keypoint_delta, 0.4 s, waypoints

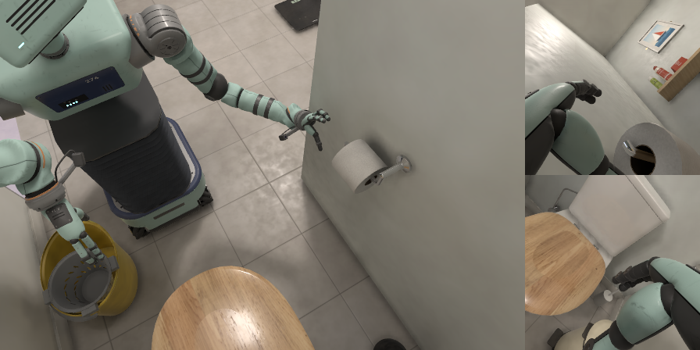R -387 665 224, 0 100 0, 48 0 -88, 81, tips 13 -10 103, 18 89 104, 3 90 105. L 141 810 560, 50 -2 -86, 1 100 -2, 81, tips 13 30 91, 17 -108 91, 3 -109 92. Camera 1023, -4 88 48, 100 5 0

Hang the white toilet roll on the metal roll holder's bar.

R500500500500501500500501500 L481500512499499499498499499t500499500i500500500m500500500
